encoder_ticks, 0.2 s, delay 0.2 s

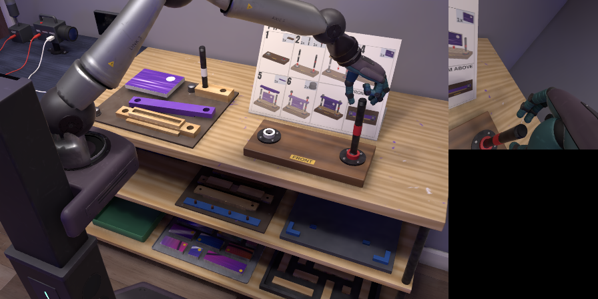R joints 43 49 -14 64 6 32 9, 502 -545 225, 0 0 -100, 48 -88 0, 37, tips 15 21 124, 24 73 125, 6 73 125, -10 40 66, -21 39 59. Torso joints 756. Base. Camera -499 -653 847, 69 35 -63, 42 -91 -4
2534,2606,1885,2772,2112,2412,2150,37,15,21,124,24,73,125,6,73,125,-10,40,66,-21,39,59,756,0,0,2048

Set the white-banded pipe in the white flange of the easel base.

2491,2504,1926,2873,2102,2405,2093,38,15,21,124,24,73,125,6,74,125,-10,40,66,-21,39,60,756,0,0,2048
